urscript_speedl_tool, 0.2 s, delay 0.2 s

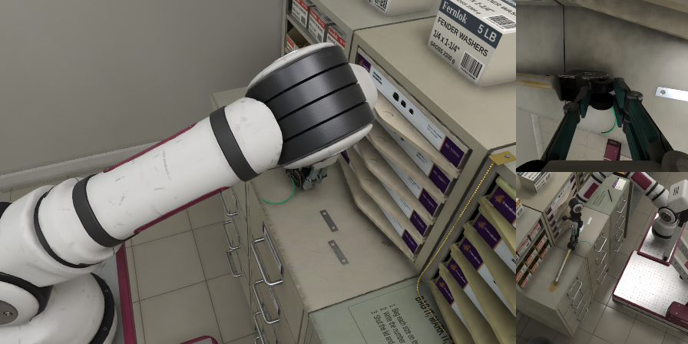R 115 658 641, -7 96 26, 41 27 -87, 33. Camera 710, -1 71 70, 100 1 0

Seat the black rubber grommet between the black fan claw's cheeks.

speedl(in_tool([-0.003, -0.004, 0.042, 0.00, 0.00, 0.00]), a=5)
rq_move(196)
